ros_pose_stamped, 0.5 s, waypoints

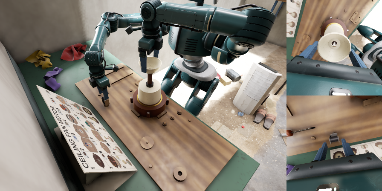R 563 -111 919, 0 1 -100, 3 100 1, 47. L 385 43 1103, -1 0 -100, -95 -33 1, 98. Base. Camera 784 460 1485, -46 -54 -71, -75 66 -1
right_pose: {position: {x: 0.5627, y: -0.1106, z: 0.9189}, orientation: {x: 0.017, y: 1.000, z: 0.005, w: 0.000}}
right_gripper: {position: 0.0468}
left_pose: {position: {x: 0.3854, y: 0.0432, z: 1.1028}, orientation: {x: 0.814, y: -0.581, z: -0.001, w: 0.003}}
left_gripper: {position: 0.0976}
base: {forward: 0.0000, left: 0.0000, turn_left: 0.000}

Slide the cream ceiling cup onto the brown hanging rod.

right_pose: {position: {x: 0.5626, y: -0.1105, z: 0.9190}, orientation: {x: 0.017, y: 1.000, z: 0.005, w: 0.000}}
left_pose: {position: {x: 0.3855, y: 0.0431, z: 1.0608}, orientation: {x: 0.815, y: -0.580, z: -0.001, w: 0.003}}
left_gripper: {position: 0.0950}
base: {forward: 0.0000, left: -0.0001, turn_left: 0.000}
